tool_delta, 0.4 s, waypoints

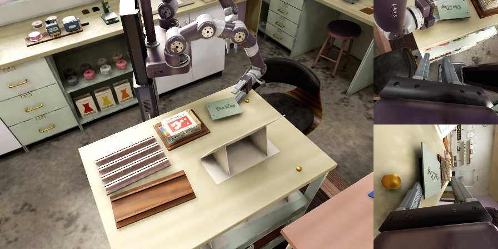R 204 964 1087, -66 24 -71, -16 -97 -18, 70. L 208 855 1348, -1 75 -66, -100 1 3, 30. Base. Camera 1011, -4 73 68, 100 6 0

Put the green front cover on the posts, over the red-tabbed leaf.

R500501502500501500460 L500500500501500499500 B500500500
